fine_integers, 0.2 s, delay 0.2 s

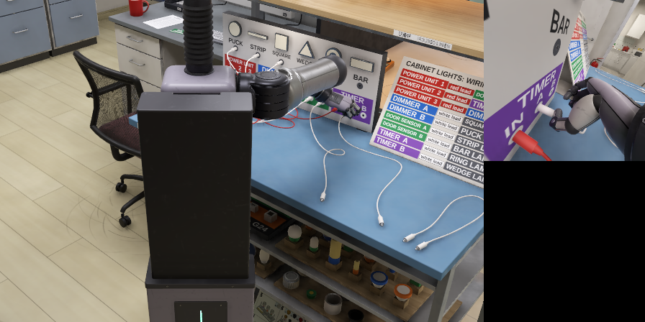R 548 -472 918, 35 -45 -82, -65 -75 14, 13, tips 15 21 91, 14 57 91, 5 36 63, -8 34 57. Base. Camera -1185 -74 1796, 85 -2 -52, -2 -100 1
54833,-47223,91788,25697,-8964,7098,1316,1484,2104,9101,1419,5735,9148,475,3625,6292,-849,3395,5669,0,0,0

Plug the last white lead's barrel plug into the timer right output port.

46050,-49426,93381,23589,-14640,6015,1428,1383,2015,8999,1394,5794,9127,469,3625,6199,-849,3394,5540,5,12,1
